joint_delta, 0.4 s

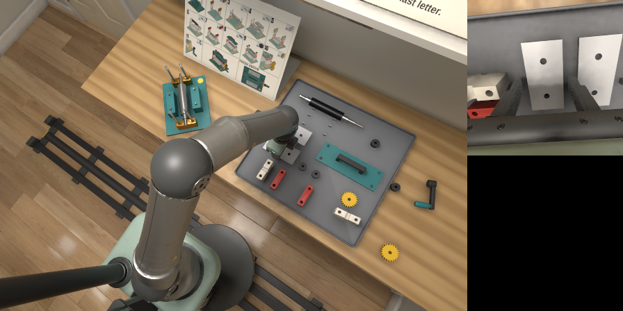R joints 3 34 -6 106 5 40 -101, 539 -67 37, 0 0 -100, 100 -1 0, 66. Torso joints 469. Base. Camera 267 -207 958, 17 27 -95, 54 -83 -14

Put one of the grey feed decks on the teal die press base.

R502516503503501481500500 B500500500
